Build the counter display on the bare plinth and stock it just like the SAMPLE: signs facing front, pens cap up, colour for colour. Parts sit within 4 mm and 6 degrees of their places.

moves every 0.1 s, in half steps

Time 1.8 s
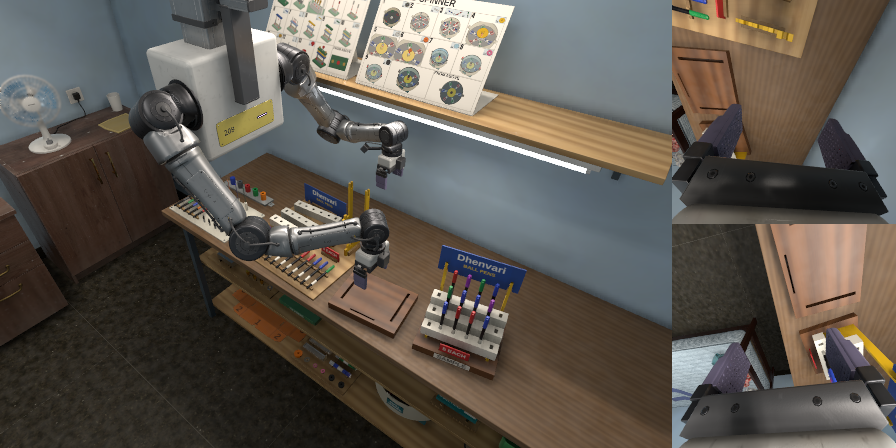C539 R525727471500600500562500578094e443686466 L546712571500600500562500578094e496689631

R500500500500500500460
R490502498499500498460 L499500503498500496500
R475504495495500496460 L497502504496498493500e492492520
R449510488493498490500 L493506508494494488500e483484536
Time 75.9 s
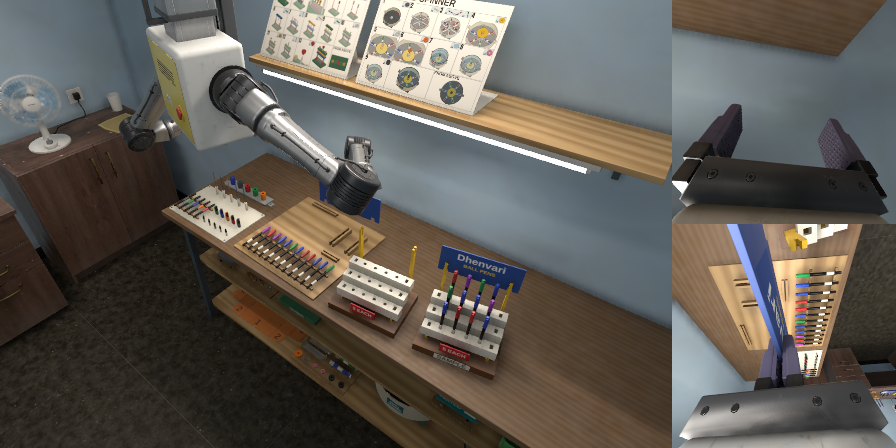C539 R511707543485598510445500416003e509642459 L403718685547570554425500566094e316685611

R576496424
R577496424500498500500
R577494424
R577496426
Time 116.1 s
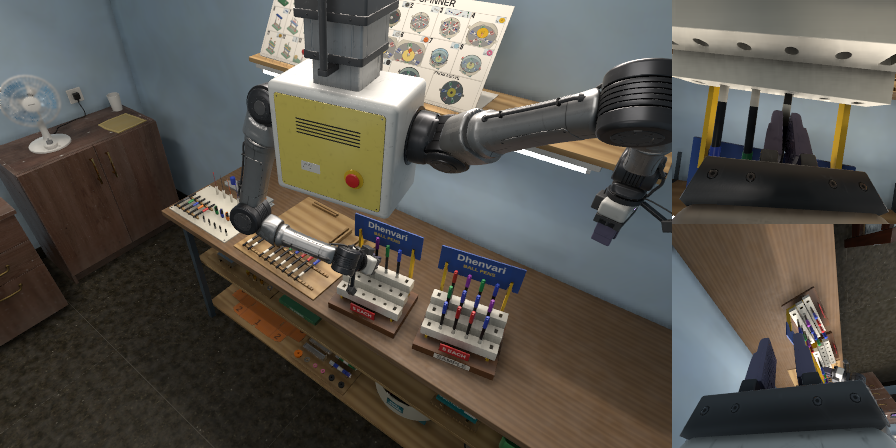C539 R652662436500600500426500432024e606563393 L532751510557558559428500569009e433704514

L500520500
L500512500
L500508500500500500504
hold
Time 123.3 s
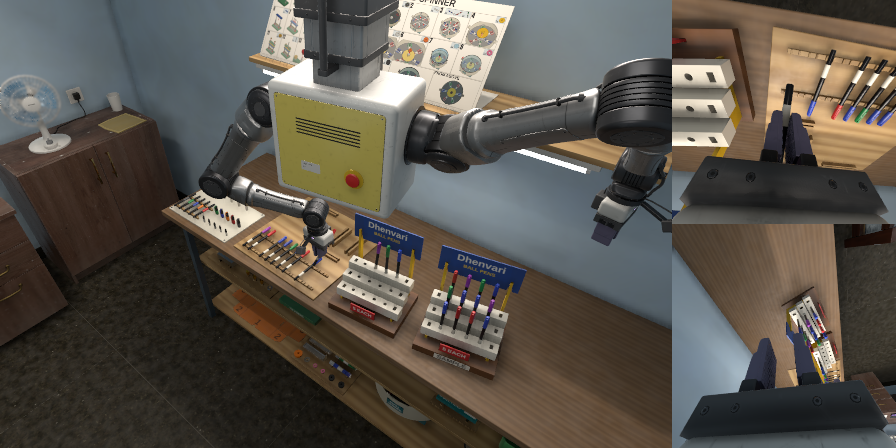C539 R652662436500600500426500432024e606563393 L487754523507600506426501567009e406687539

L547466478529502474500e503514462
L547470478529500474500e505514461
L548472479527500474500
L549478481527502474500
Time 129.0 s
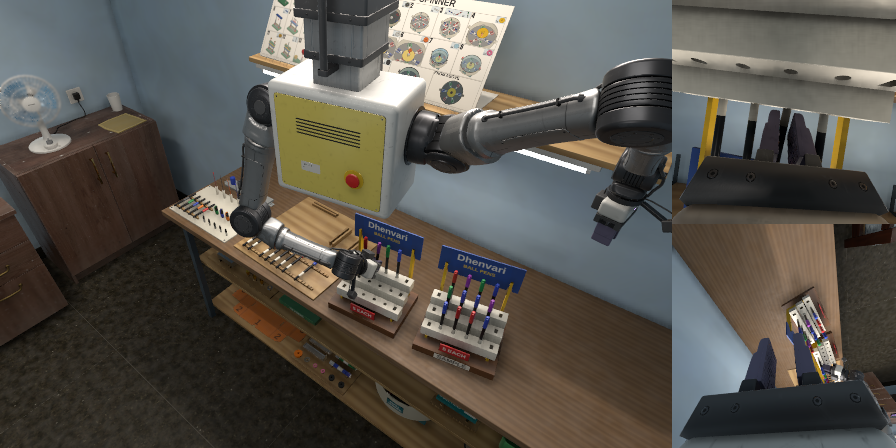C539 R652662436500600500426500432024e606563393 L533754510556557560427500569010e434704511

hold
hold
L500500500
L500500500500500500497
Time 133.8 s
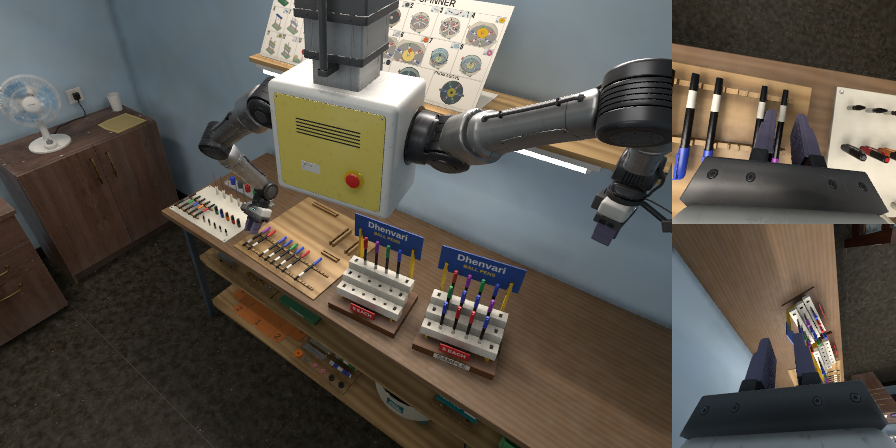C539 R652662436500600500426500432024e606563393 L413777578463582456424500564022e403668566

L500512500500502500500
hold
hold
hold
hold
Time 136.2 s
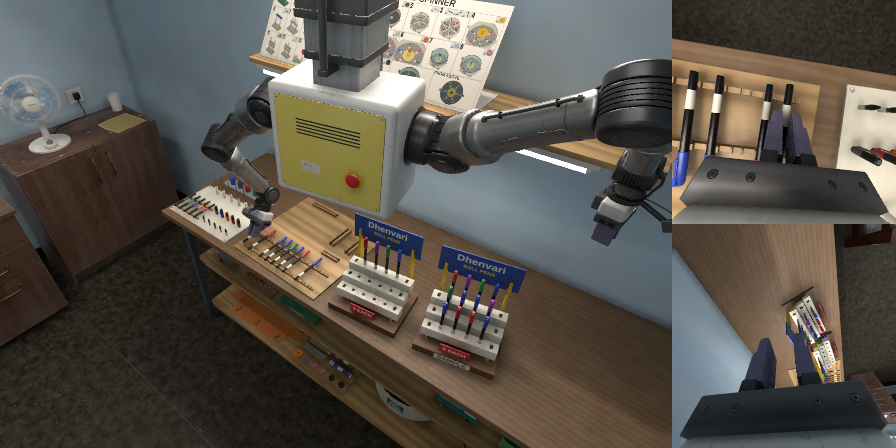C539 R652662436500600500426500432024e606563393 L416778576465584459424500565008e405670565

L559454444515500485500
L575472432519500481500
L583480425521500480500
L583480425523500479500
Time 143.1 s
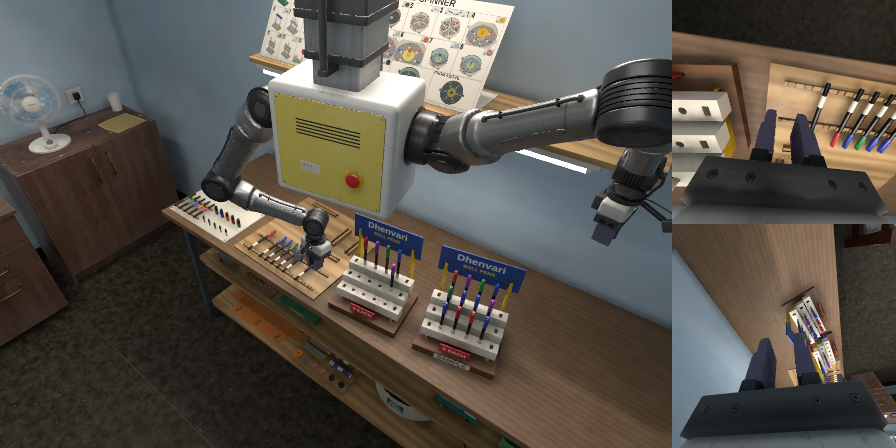C539 R652662436500600500426500432024e606563393 L480764518492599490425501566021e408689537

L468522537471500526500
L469520536471498526500
L468520535471498526500
L468522535473500526500
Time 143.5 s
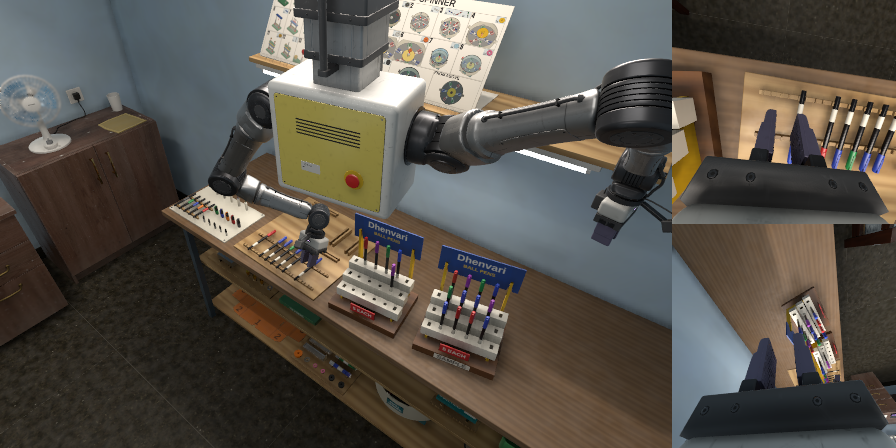C539 R652662436500600500426500432024e606563393 L473768525474591469424501565021e412689545

L471526535474500525500
L474532532477498521500
L483536520484498513500
L492534506494500505500
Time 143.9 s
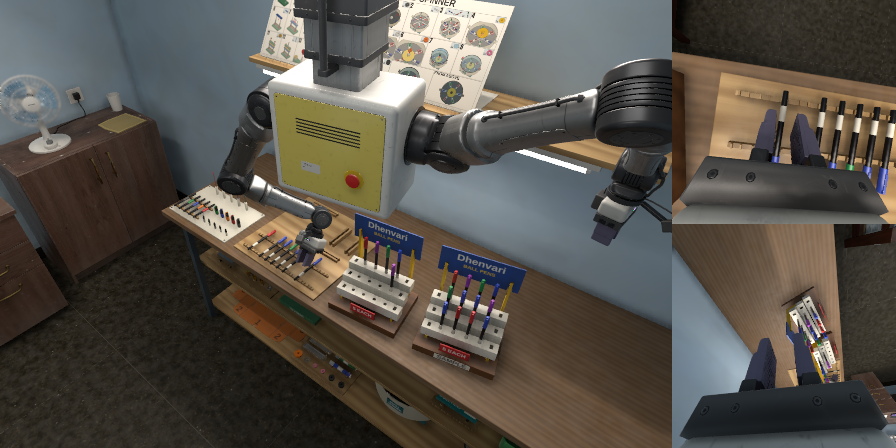C539 R652662436500600500426500432024e606563393 L468775531463582456424501565021e417691548

L497522499
L500512500
L500504500500500500500
hold
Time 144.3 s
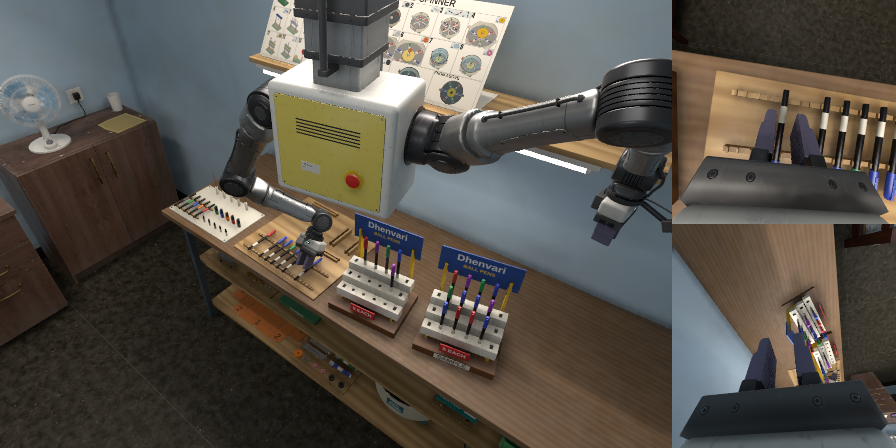C539 R652662436500600500426500432024e606563393 L468778531463582456424500565021e419692548

hold
hold
L500516500
L500530500
L502534499
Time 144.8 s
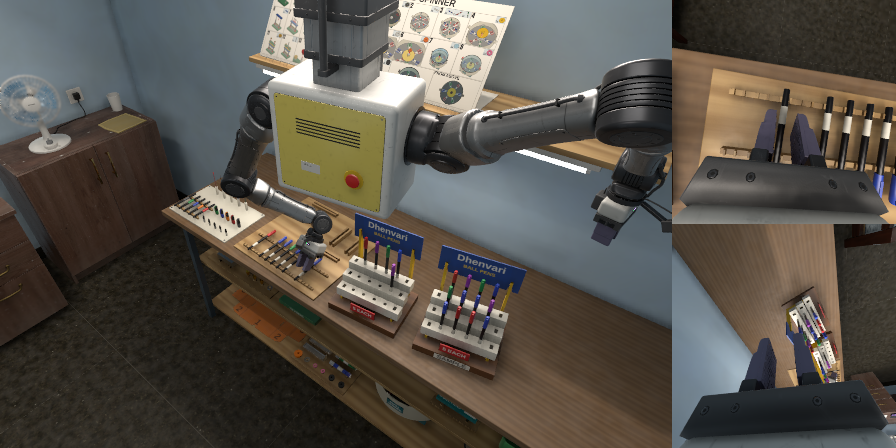C539 R652662436500600500426500432024e606563393 L468781531463582456424500565021e421693547

L503530501
L501522502
L500514500500500500486
L500508500
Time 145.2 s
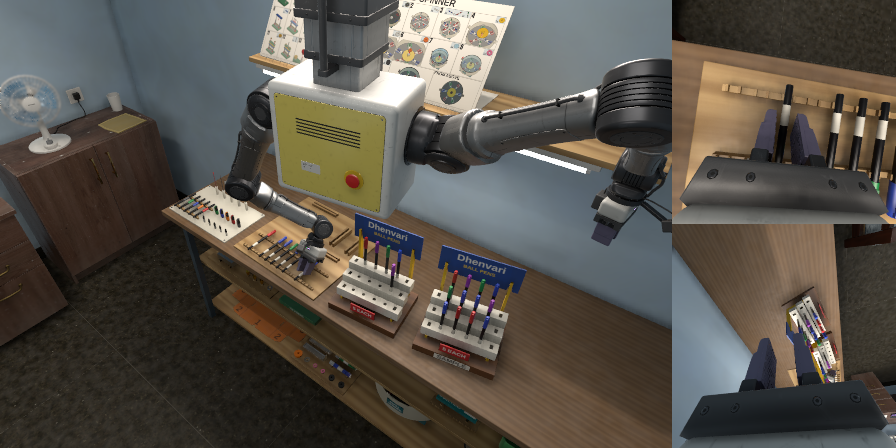C539 R652662436500600500426500432024e606563393 L468786531463582456424500565021e424695546

L500506500
L500502500
hold
hold
L500500500500500500497
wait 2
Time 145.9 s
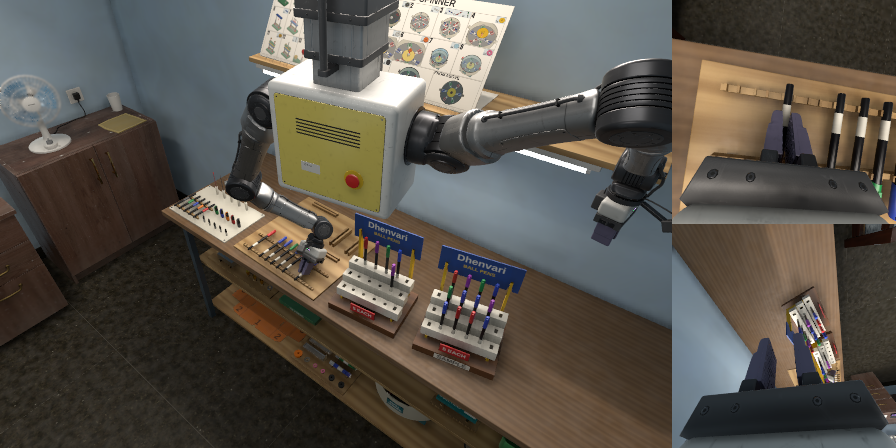C539 R652662436500600500426500432024e606563393 L468786531463582456424500565008e424695546

L500484500
L501464497502500499500
L507444492508500494500e466478513
L514436484514500488500
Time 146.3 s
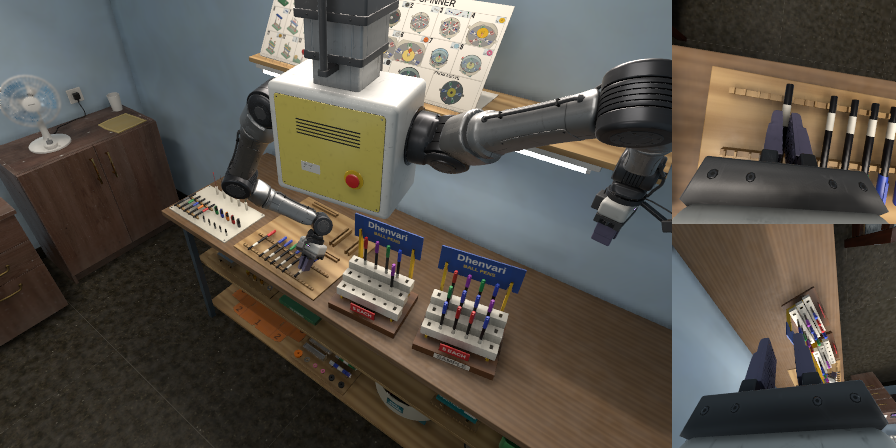C539 R652662436500600500426500432024e606563393 L469779530464584458424500565008e420692547

L526446475519502481500
L531462468524502476500
L535470464527500474500
L533470465527500474500
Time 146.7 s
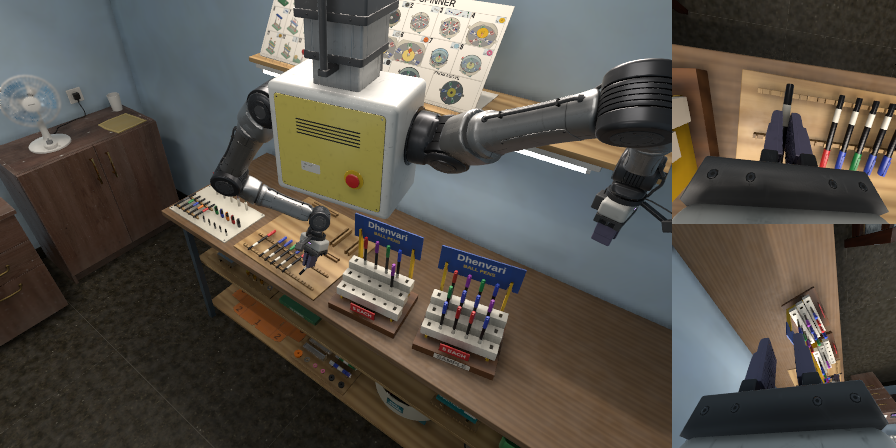C539 R652662436500600500426500432024e606563393 L475770524478594474424501565008e413689544

L533468465527502474500
L534468466527502474500
L534468466527500474500
L534470466527500474500
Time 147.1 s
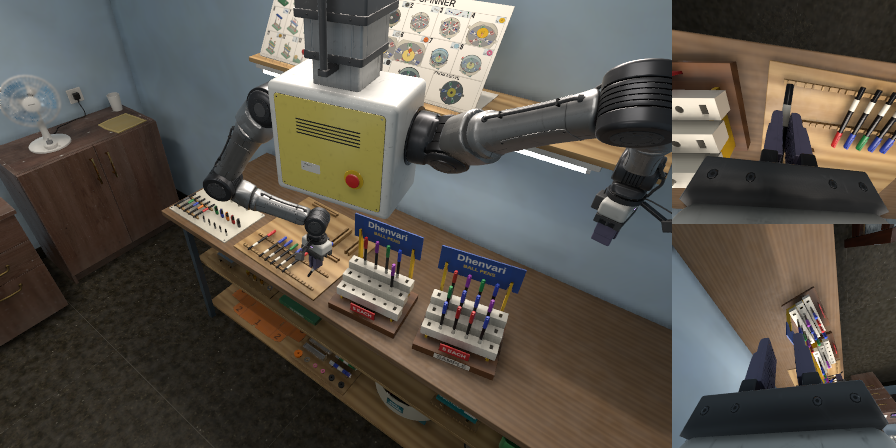C539 R652662436500600500426500432024e606563393 L482763517496600493425501566008e409690538

L537470467529502474500
L541470467530502475500
L548472466529500474500
L552476466527500474500e516516458
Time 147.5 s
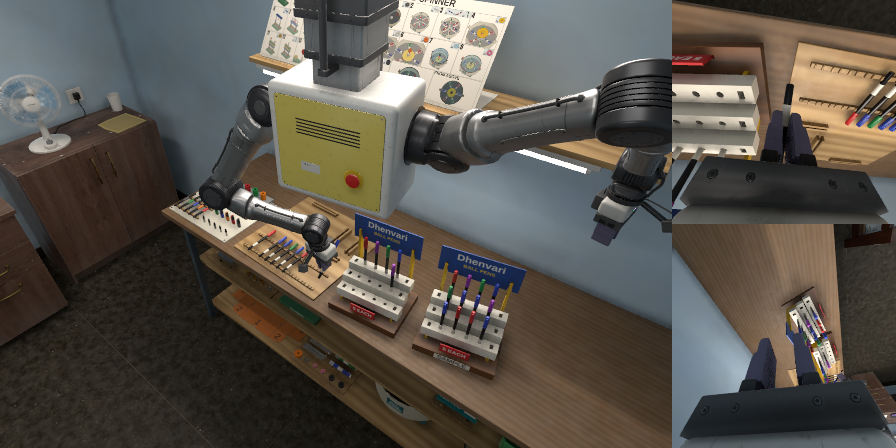C539 R652662436500600500426500432024e606563393 L491757510515598514426501567008e409692528

L558480468527502474500e523520458
L564484471529502474500e530524453
L567486469529502474500e535526450
L571488467528500476500e543524453
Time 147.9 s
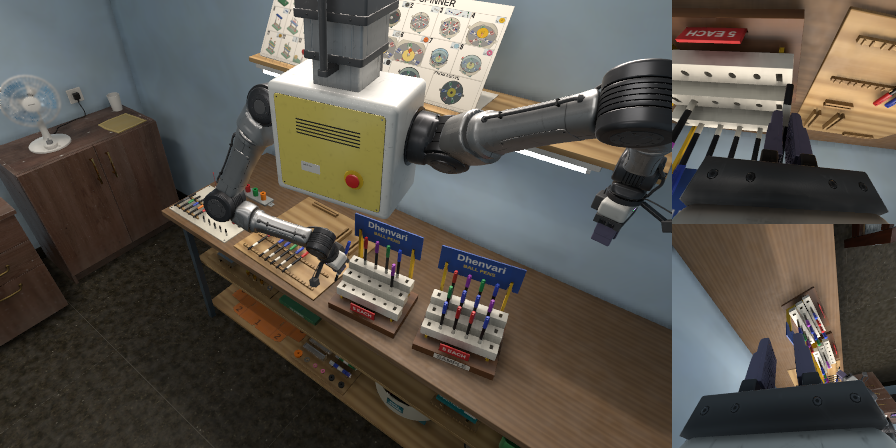C539 R652662436500600500426500432024e606563393 L504753503533588534427501568008e415697518

L574488468527500474500e548524454
L575488470529502474500e550522458
L572488469529502474500e553520459
L573488471527502474500e558518463
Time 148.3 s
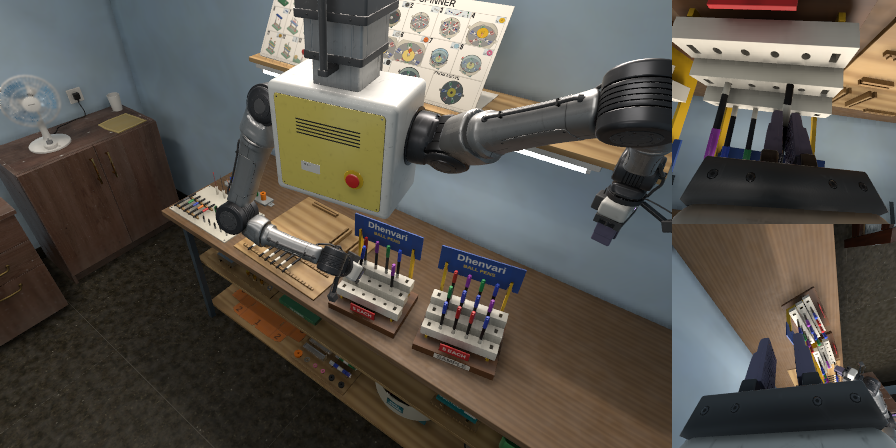C539 R652662436500600500426500432024e606563393 L520751497548572550427500569008e426701509

L578492484523502479500e563520474
L577498500519500484500e563518487
L555508510511500490500
L525518509
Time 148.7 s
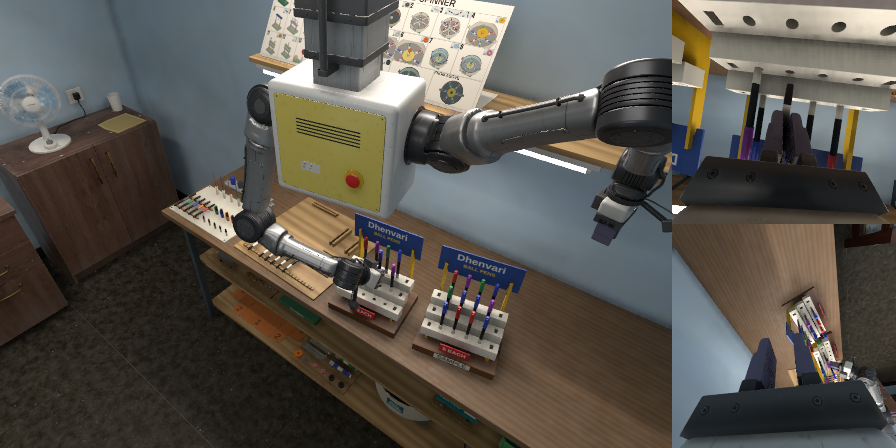C539 R652662436500600500426500432024e606563393 L535750495556558559428500569008e438705505

L506516508
L503508505500500500500
hold
hold
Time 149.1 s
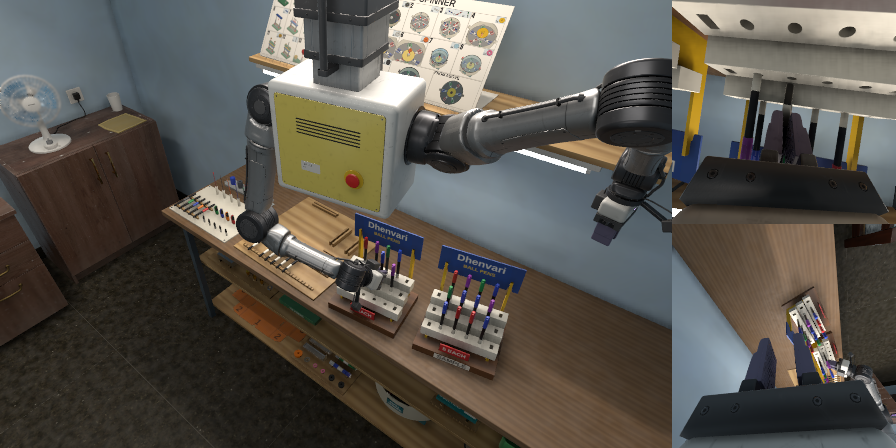C539 R652662436500600500426500432024e606563393 L536753496557557559428500569008e440705506

hold
hold
L499510498
L499522498
L500528500
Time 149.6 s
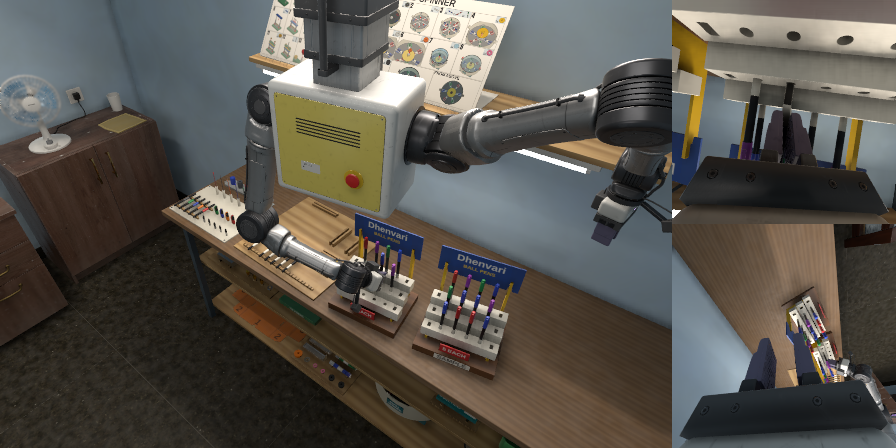C539 R652662436500600500426500432024e606563393 L536755496557557559428500569008e440705505

L501530502
L498526501
L500520500
L500512500
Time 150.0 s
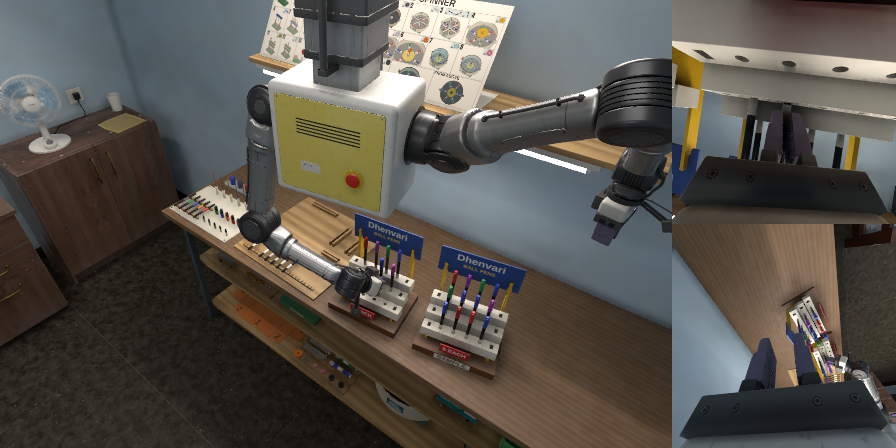C539 R652662436500600500426500432024e606563393 L536760496557557559428500569008e442706505

L500508500500500500504
hold
L500502500
hold
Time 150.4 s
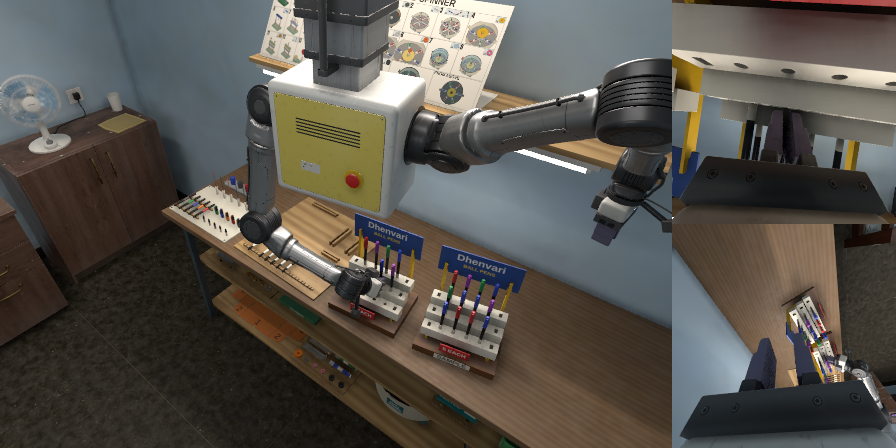C539 R652662436500600500426500432024e606563393 L536761496557557559428500569012e442706505

hold
hold
hold
hold
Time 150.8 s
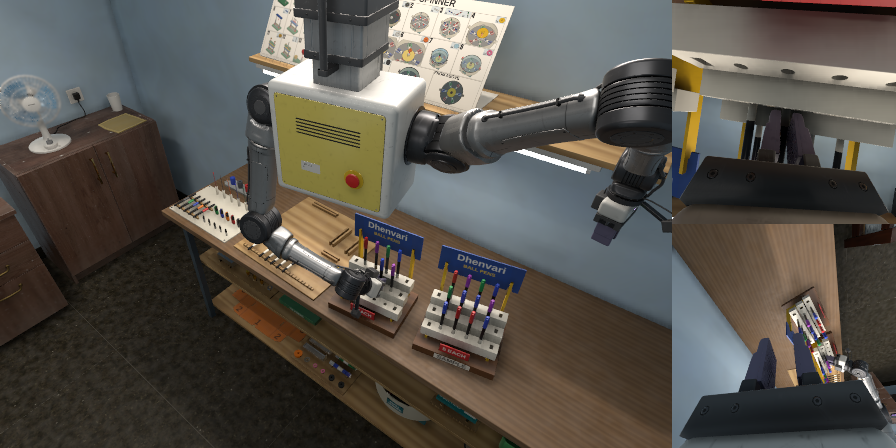C539 R652662436500600500426500432024e606563393 L536761496557557559428500569012e442706505

hold
L489494488500500500509
L474488475
L451482462496500502500e461490491
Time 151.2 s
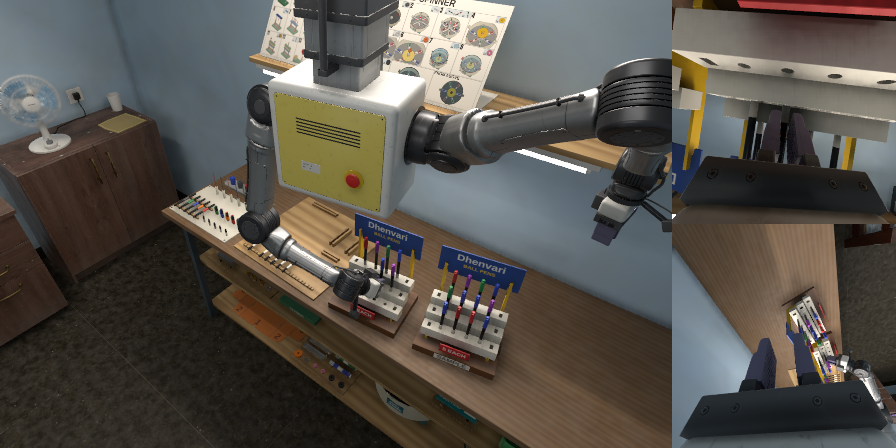C539 R652662436500600500426500432024e606563393 L533760494557557559428500569015e440705504

L436480464492500506500e448486496
L429486490485500515500e437484508
L429496519477500521500e433482528
L430500539473498526500e437480540
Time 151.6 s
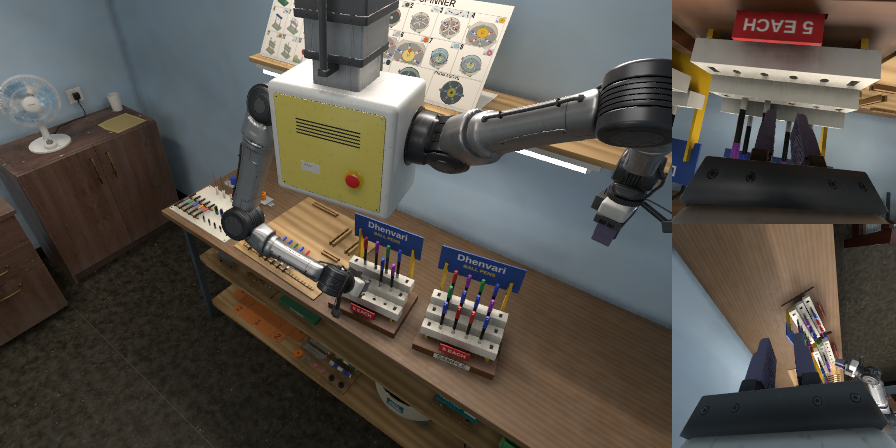C539 R652662436500600500426500432024e606563393 L519757491551569552428501569021e428702506

L431500541471498526500e441478542
L429500537471498526500e444476545
L429500537473500526500e449476549
L431500541473500526500e454474551
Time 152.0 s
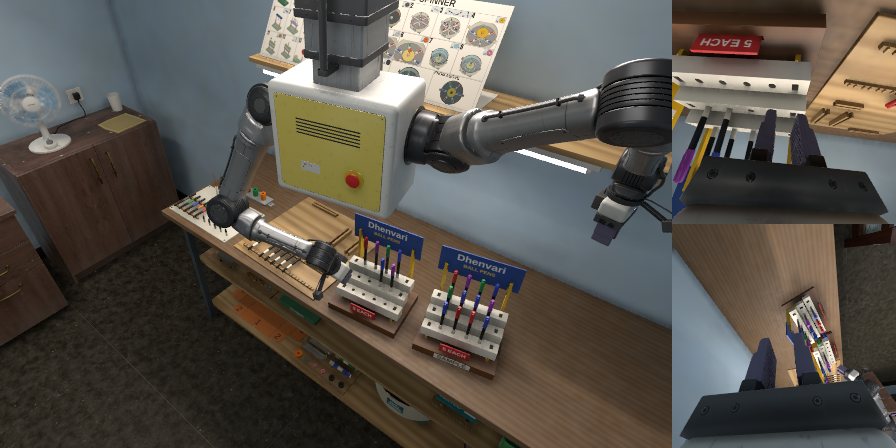C539 R652662436500600500426500432024e606563393 L504757499535586536427501568021e416697515

L431502541473498526500e458474553
L433506544473498526500e464472557
L434510546473498526500e471472560
L436514549471498526500
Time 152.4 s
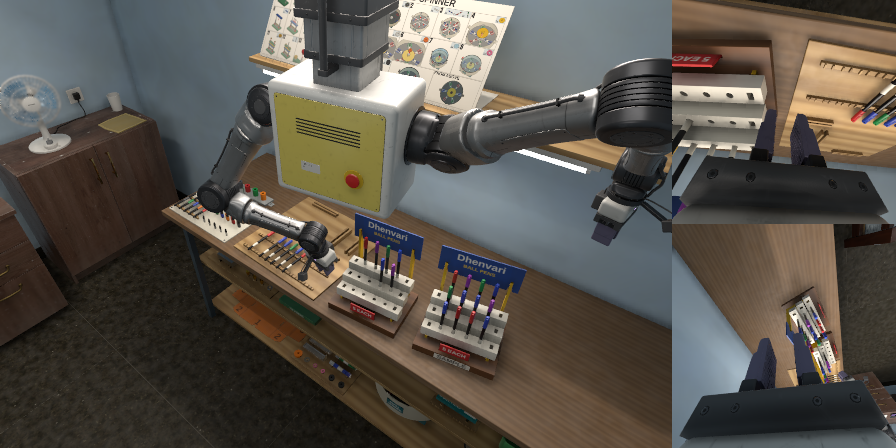C539 R652662436500600500426500432024e606563393 L489758509518597517426501567021e407691528

L437518553471500526500
L439520557473500526500
L438520559473498526500
L440522558471498526500
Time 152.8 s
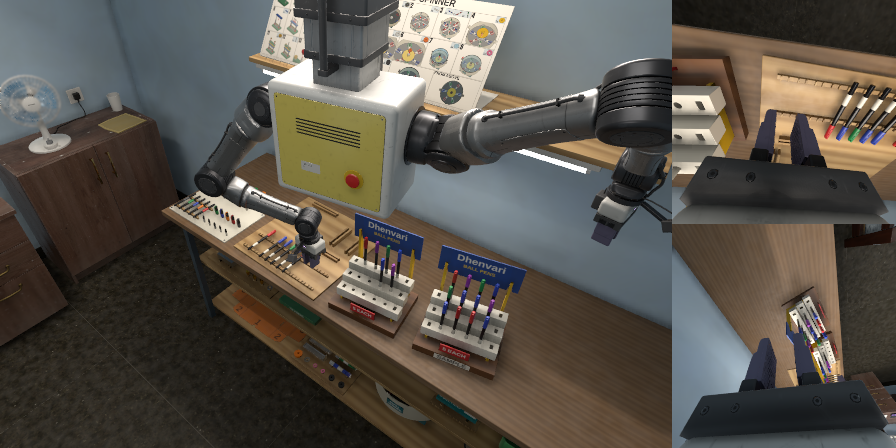C539 R652662436500600500426500432024e606563393 L476762520499600497425501567021e403684540

L440522558471498526500
L441522560471500526500
L438520559471500526500
L439520561471498526500
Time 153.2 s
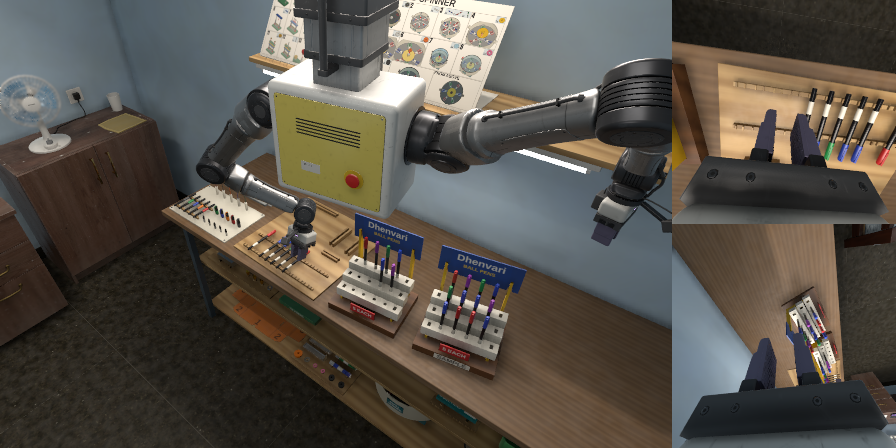C539 R652662436500600500426500432024e606563393 L463767533480595476425501566021e403680550

L441522560473498526500
L445526556474498525500
L453532547477500521500e529506525
L470536529487500514500
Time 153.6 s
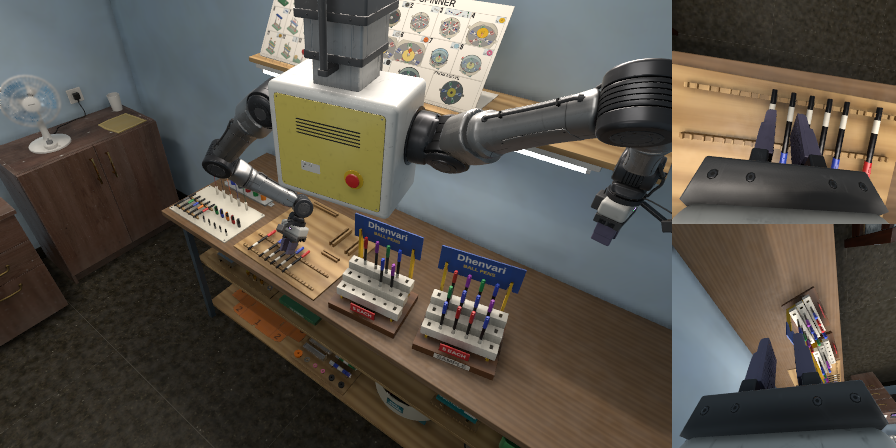C539 R652662436500600500426500432024e606563393 L452772545465584459424500565021e407679556

L489534513494500505500
L498524501
L500512500
hold
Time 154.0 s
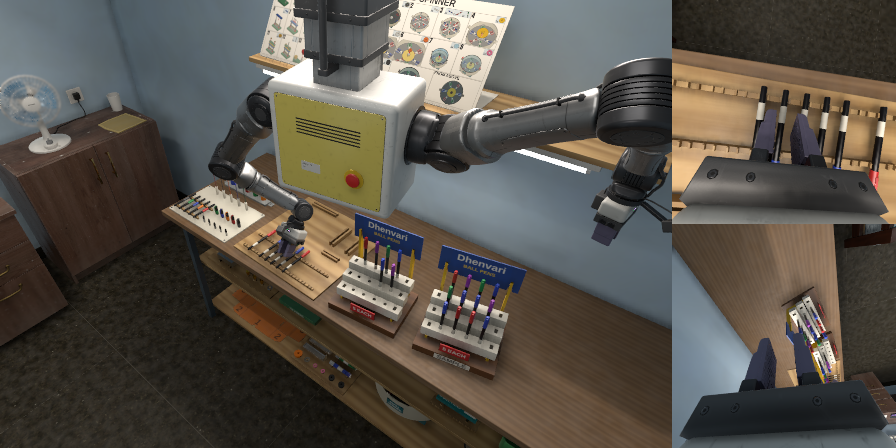C539 R652662436500600500426500432024e607563393 L450778547463582456424501565021e411682556

hold
L500500500
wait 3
L500514500
L500528500
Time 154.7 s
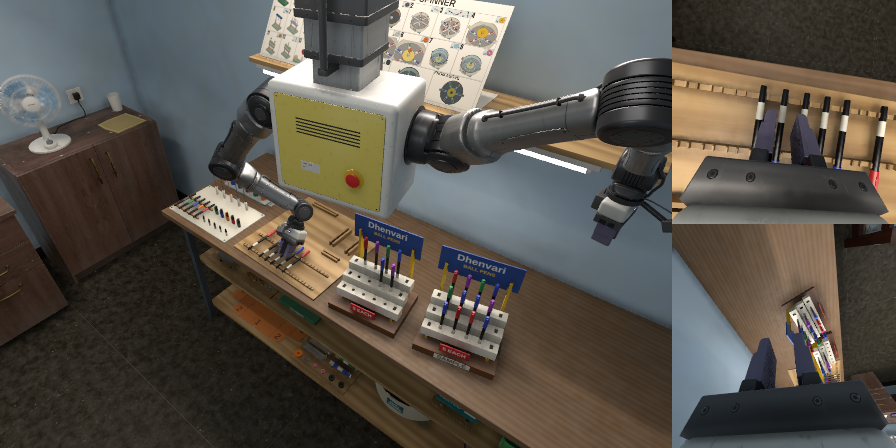C539 R652662436500600500426500432024e607563393 L450779547463582456424500565021e411682556

L502534499
L500530500501500502500
L500522500
L500514500500500500486
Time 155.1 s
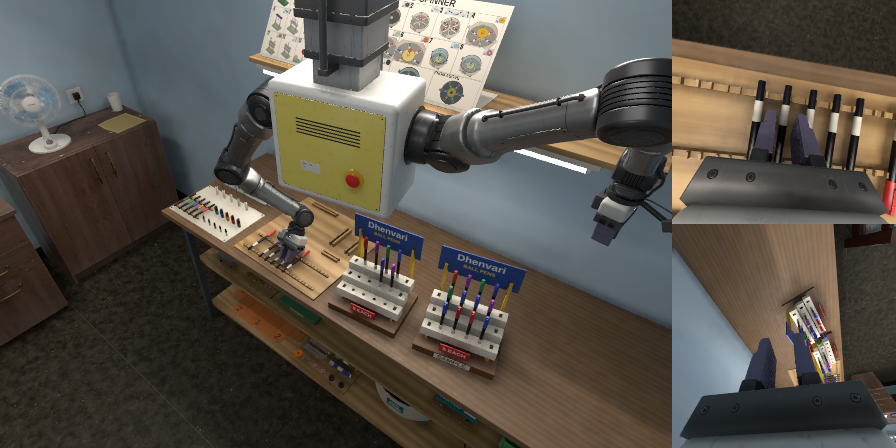C539 R652662436500600500426500432024e607563393 L450785547463582456424500565021e415686555

L500508500
L500506500
hold
hold
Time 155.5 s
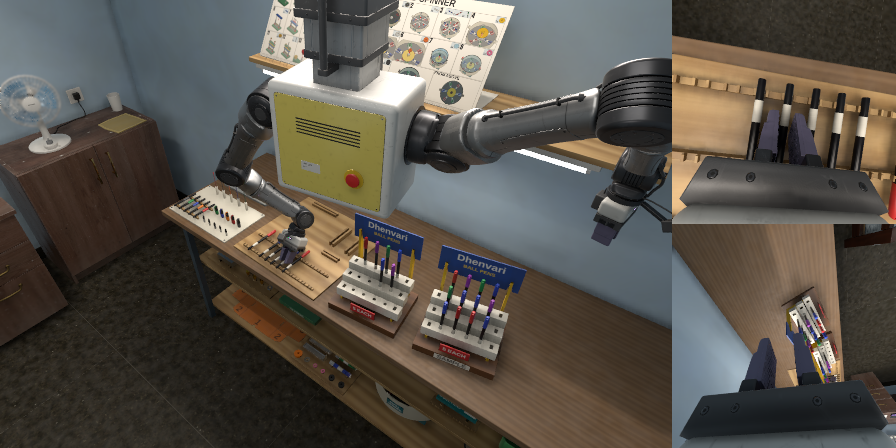C539 R652662436500600500426500432024e607563393 L450786547463582456424500565012e416686554

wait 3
L500500500500500500497
hold
hold
L500482500
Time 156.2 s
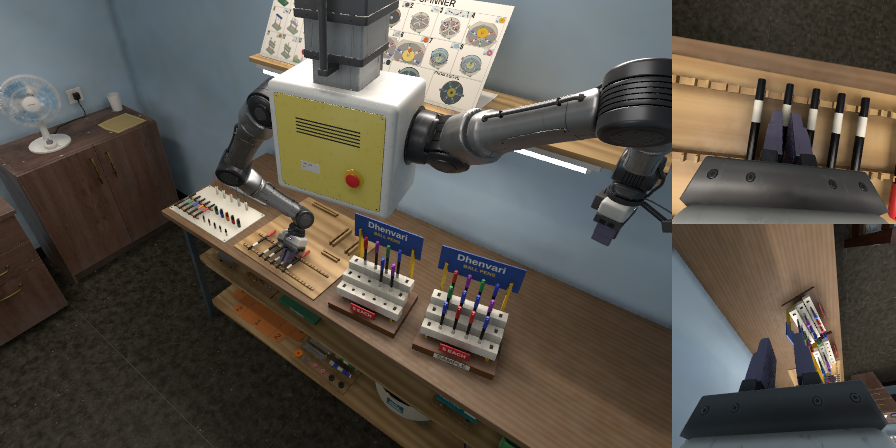C539 R652662436500600500426500432024e607563393 L450786547463582456424500565009e416686554

L502464499502500499500
L512446489506500495500
L526438475512500489500
L541448458520502483500
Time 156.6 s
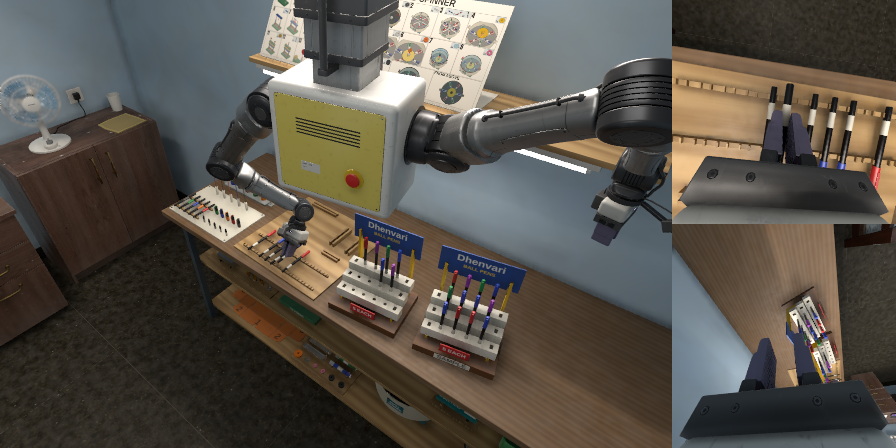C539 R652662436500600500426500432024e607563393 L454775543467587462424500565009e409681555

L553464450526502477500
L559472444527502474500
L559472444526500473500
L560472446526500473500
